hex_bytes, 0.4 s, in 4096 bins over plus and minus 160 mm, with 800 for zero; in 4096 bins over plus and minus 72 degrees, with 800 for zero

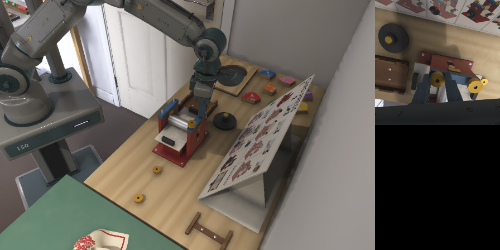R 69 594 651, -1 100 0, -25 -1 -97, 24. Base. Camera 753, 2 71 70, 100 -3 0

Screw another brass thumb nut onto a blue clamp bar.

7F980880D7FD803804A61800800800
